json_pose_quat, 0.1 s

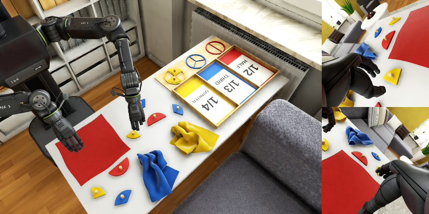R 569 -17 130, 0 0 -100, 100 0 0, 81, tips 13 -10 103, 18 89 104, 3 90 105, -11 90 102, -24 88 86. L 651 217 66, 0 1 -100, -84 54 1, 29, tips 13 -19 105, 20 -60 105, 6 -60 106, -8 -33 56, -18 -33 50. Base. Camera 1140 -32 926, -45 37 -81, 68 73 -5
{"right": {"position": [0.569, -0.017, 0.130], "rotation": [0.000, -0.707, -0.707, 0.001], "gripper": 0.081, "thumb": [0.013, -0.010, 0.103], "index": [0.018, 0.089, 0.104], "middle": [0.003, 0.090, 0.105], "ring": [-0.011, 0.090, 0.102], "little": [-0.024, 0.088, 0.086]}, "left": {"position": [0.651, 0.217, 0.066], "rotation": [0.001, -0.480, 0.877, 0.004], "gripper": 0.029, "thumb": [0.013, -0.019, 0.105], "index": [0.020, -0.060, 0.105], "middle": [0.006, -0.060, 0.106], "ring": [-0.008, -0.033, 0.056], "little": [-0.018, -0.033, 0.050]}, "base": [0.000, 0.000, 0.000]}

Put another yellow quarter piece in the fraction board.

{"right": {"rotation": [0.000, -0.707, -0.707, 0.000]}, "left": {"position": [0.655, 0.194, 0.041], "rotation": [0.001, -0.462, 0.887, 0.003], "thumb": [0.013, -0.018, 0.105]}}
